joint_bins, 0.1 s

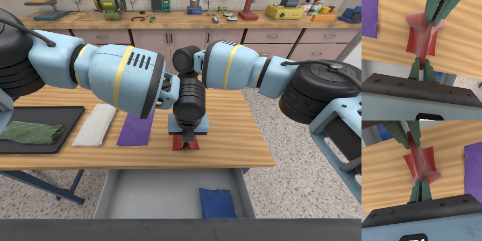R joints 114 6 -97 63 105 -91 -124, 537 -22 964, -20 0 -98, 0 100 0, 4. L joints 129 7 -112 103 91 -67 94, 442 -22 957, 20 -1 -98, -1 -100 1, 12. Torso joints 448. Base. Head 0 49. Camera 167 0 1360, 66 0 -75, 0 -100 0

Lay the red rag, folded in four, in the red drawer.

130 128 130 128 129 126 129 0 130 129 130 128 131 126 127 16 128 128 128 128 128 128
